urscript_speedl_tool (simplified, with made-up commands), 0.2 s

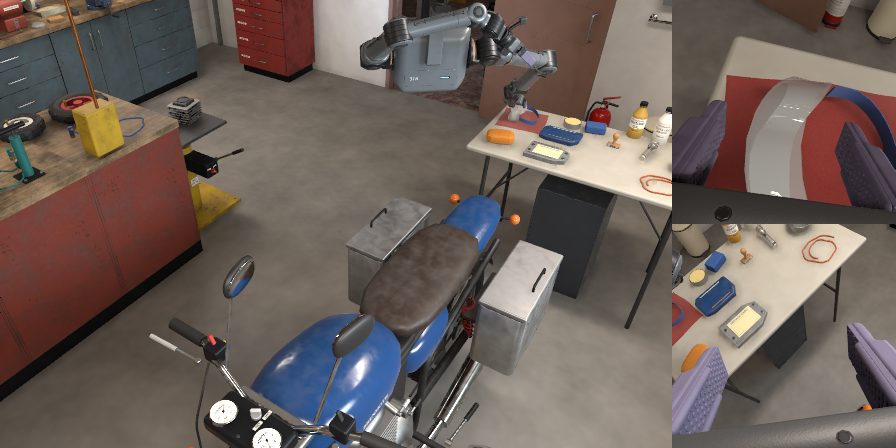R 714 831 2130, 73 65 22, 28 0 -96, 94. L 968 1384 2873, 40 62 67, 86 0 -52, 86. Base. Camera 1466, -1 61 79, 100 1 0

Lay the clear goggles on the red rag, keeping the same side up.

right: speedl(in_tool([0.000, 0.000, 0.000, 0.00, 0.00, 0.00]), a=5)
right: rq_move(0)
left: speedl(in_tool([0.086, -0.001, -0.147, 0.00, 0.00, 0.00]), a=5)
left: rq_move(0)
set_base([0.000, 0.000, 0.00])
